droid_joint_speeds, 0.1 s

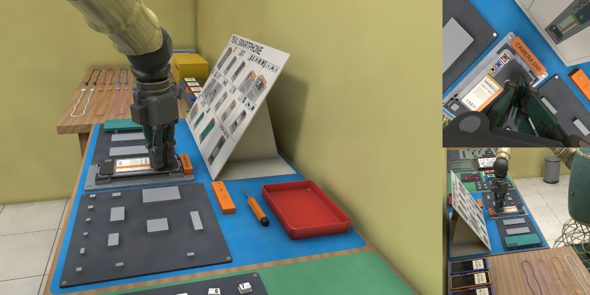R joints 131 19 53 106 -58 -59 40, 687 35 43, 7 4 -100, 45 -89 -1, 0. Torso joints 419. Camera 603 -649 359, 28 88 -39, 96 -29 2

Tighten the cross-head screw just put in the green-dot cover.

[0.32, -0.29, -0.39, 0.00, 0.31, 0.19, 1.88, 1.00, -0.012]
